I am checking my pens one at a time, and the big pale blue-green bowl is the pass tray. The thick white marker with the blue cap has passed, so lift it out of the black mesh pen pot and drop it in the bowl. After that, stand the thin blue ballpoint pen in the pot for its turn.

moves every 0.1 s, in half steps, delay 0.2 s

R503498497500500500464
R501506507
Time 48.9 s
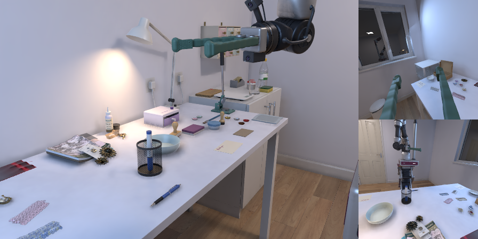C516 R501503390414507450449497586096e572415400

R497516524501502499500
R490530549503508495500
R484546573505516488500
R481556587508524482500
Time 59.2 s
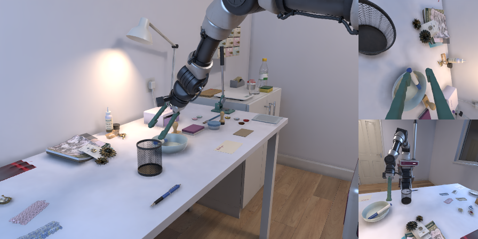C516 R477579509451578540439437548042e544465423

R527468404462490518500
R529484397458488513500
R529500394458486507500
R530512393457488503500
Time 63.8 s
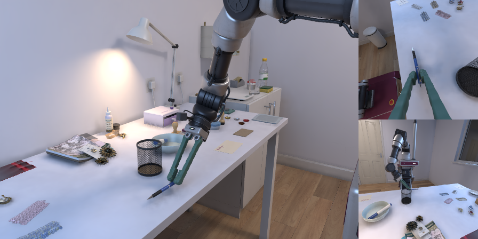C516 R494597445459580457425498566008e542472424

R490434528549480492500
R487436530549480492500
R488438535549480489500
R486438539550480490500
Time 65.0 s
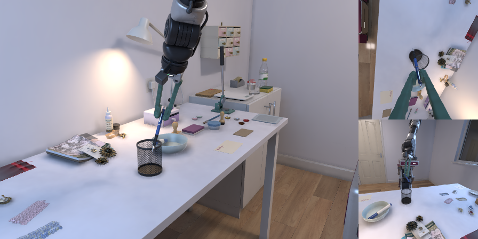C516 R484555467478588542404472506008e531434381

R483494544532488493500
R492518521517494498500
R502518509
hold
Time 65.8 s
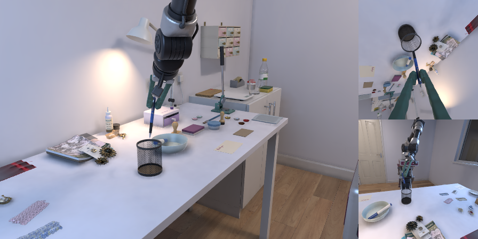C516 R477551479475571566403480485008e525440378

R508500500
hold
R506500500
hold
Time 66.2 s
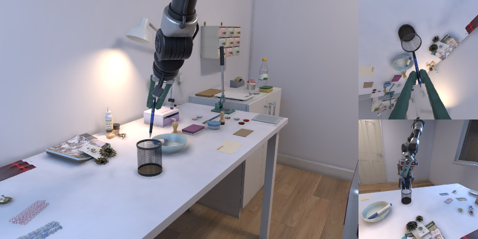C516 R478551479475571566403480485008e525440379

hold
R507516499
R507538499
R504566499
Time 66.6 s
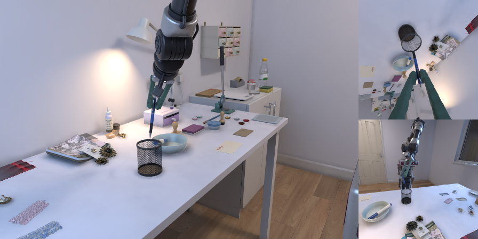C516 R478552479475571566403480485008e525441379

R504586499501500501500
R504590499
R507580499
R507552499
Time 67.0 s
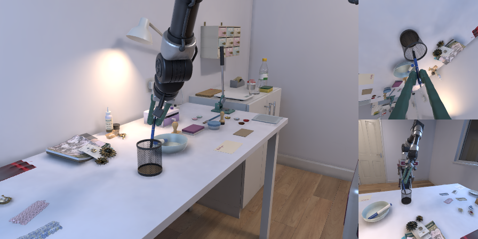C516 R477567479475570567403479485008e522448384

R506530498
R506510500
hold
hold
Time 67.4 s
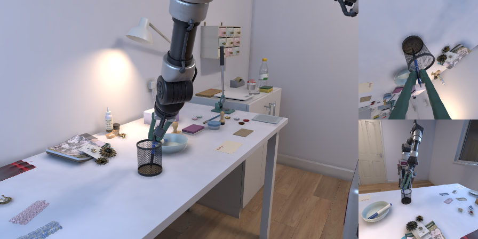C516 R477578479474570567403479485008e520458389

hold
hold
R504498499500500500530
hold
hold
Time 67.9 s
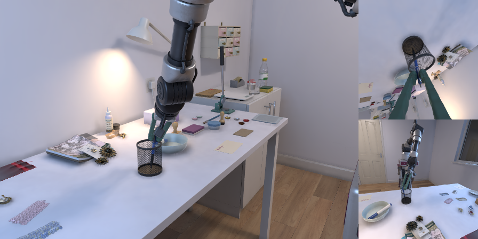C516 R477578479474570566403479485008e520457390

hold
R507496499
R509492495
R512482487
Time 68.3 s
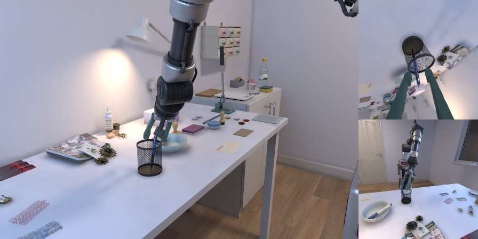C516 R477577479474570566403479485038e520457390

R516460473
R521440460500500500540
R524422452500500500540
R524414452500500500540
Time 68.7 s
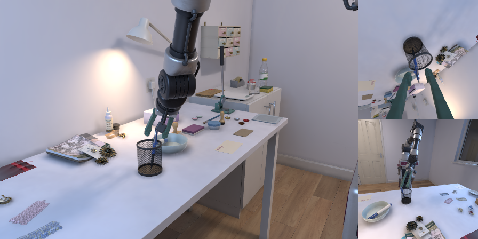C516 R479572475474570566404479484038e522452387

R521428463500502500534
R515452478
R509476489
R506492498
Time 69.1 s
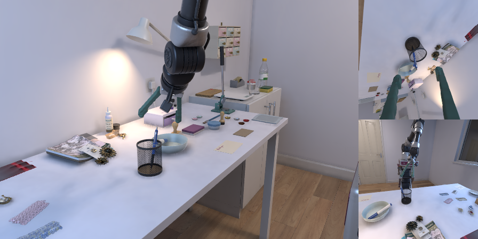C516 R483555465474570566404478484096e528435376

hold
hold
hold
hold
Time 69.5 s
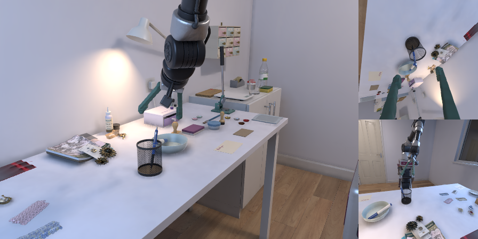C516 R483554465474570566404479485096e528435375

hold
hold
hold
hold
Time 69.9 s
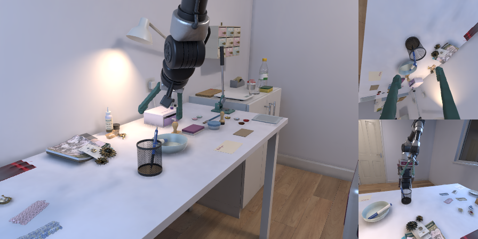C516 R483554465474570566403479485096e528435375

hold
hold
hold
hold
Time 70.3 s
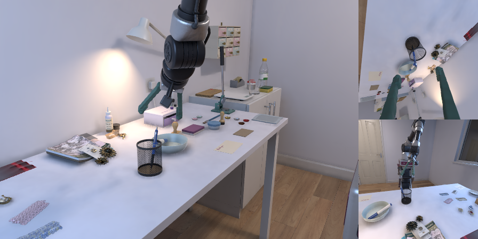C516 R483554465474570566403479485096e528435375

done
